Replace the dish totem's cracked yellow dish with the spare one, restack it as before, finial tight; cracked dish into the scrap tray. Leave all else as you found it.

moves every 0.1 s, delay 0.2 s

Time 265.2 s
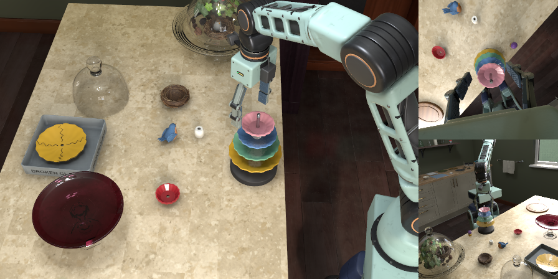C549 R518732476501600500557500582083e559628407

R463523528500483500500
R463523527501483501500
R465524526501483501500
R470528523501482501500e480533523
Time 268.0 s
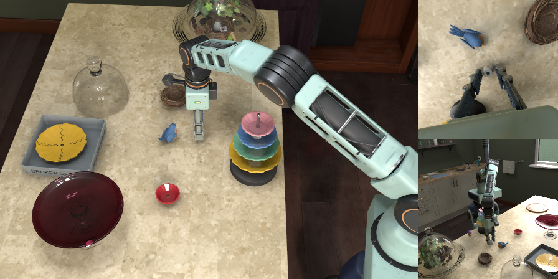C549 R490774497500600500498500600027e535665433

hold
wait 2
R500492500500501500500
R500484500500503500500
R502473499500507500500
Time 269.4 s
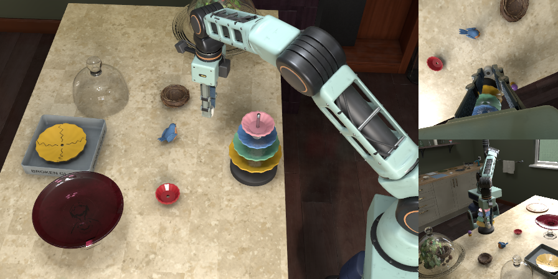C549 R500742490499600500534500594026e546641418

R532469476499515499500
R532469477499514500500
R531470478499514499500
R528473479499513499500
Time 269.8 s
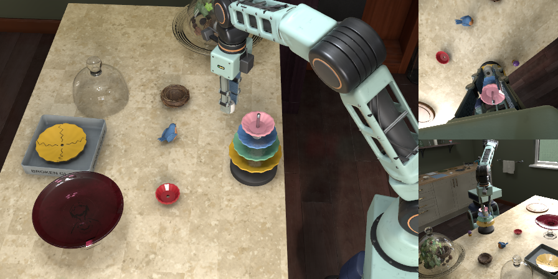C549 R514728479499600501555500584026e560628407

R523478482499511499500
R517486487499509499500
R512493491500507499500
R507501495500506499500
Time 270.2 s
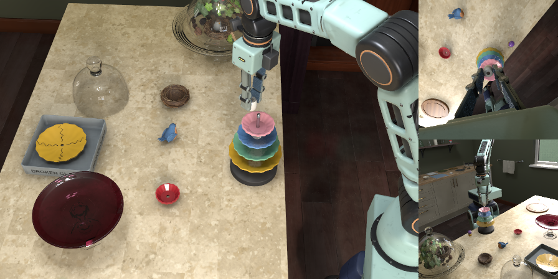C549 R526717471499600500569500572026e573621400

R503506498500504500500
R501506500500502500500
hold
hold
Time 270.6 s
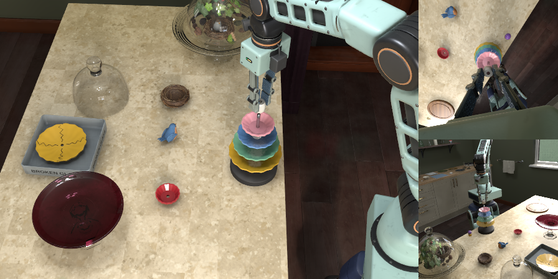C549 R528718469500600500575500567026e574620399

hold
R499500500
R499502500
R500504500
R500504500
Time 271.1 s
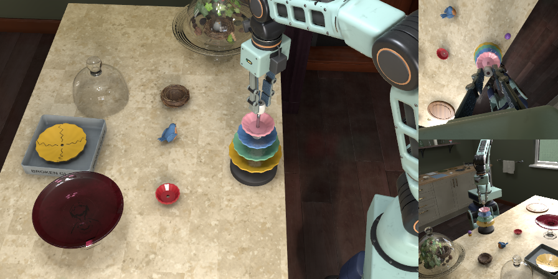C549 R528718469500600500575500566026e574620399

R500504500
R500505500
R500505500
R501505500
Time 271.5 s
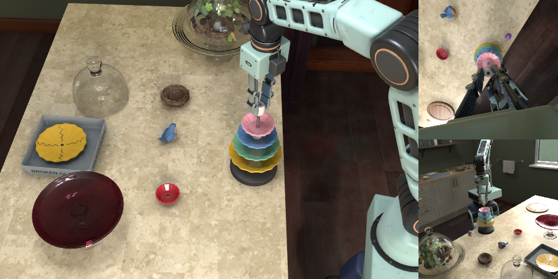C549 R528720469500600500575500566026e573620400

R500504500
R500504500
R500504500
R500505500
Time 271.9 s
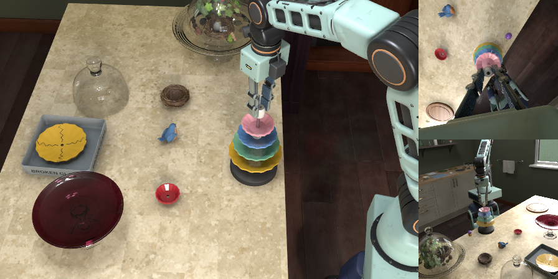C549 R528723469500600500575500566026e572621400

hold
R500501500
hold
hold
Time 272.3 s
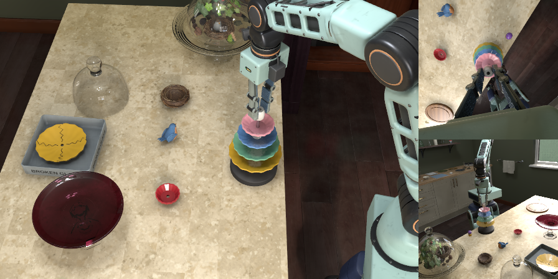C549 R528724469500600500575500566026e572621400

R500505500
R500511500
R500515500
R500516500e489504500
R500514500
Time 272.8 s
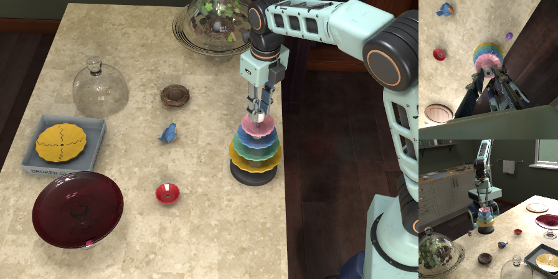C549 R528728469500600500575500566026e570622401

R500510499
hold
hold
R500500500
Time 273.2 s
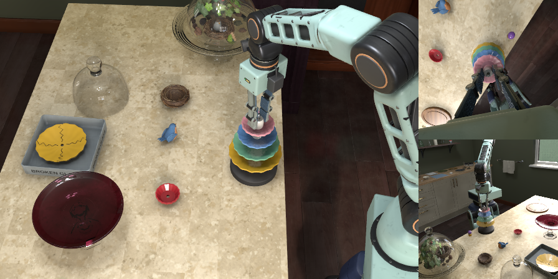C549 R528732469500600500575500566026e567623401

hold
R500500500500500500514
hold
hold
hold
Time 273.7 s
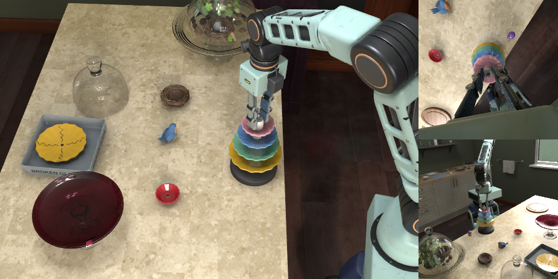C549 R528733469500600500575500566033e567623401

R500498500
R500490500
R499479500
R495471498
